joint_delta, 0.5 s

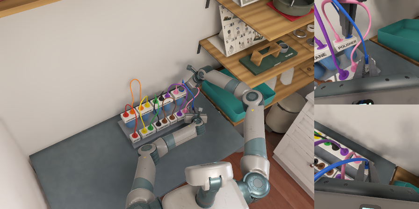R joints 98 31 -115 59 116 -46 -18, 873 -251 146, 42 32 -85, 61 -80 0, 13. L joints 61 -15 -84 63 -2 -63 77, 758 -287 70, 86 -25 -44, -28 -96 0, 13. Torso joints 687. Base. Camera -275 319 1559, 59 -21 -78, -29 -96 3

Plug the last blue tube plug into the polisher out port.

R510498497507493489514487 L505503507514515487489487
